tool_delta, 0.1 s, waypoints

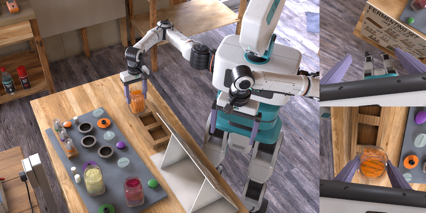R -123 1249 1365, 0 100 -1, -90 -1 -44, 76. L 246 1000 901, 0 100 0, -91 0 41, 128. Base. Camera 1374, -1 69 72, 100 1 0

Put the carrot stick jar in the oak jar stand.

R464466498501499500490 L500499500500500500500
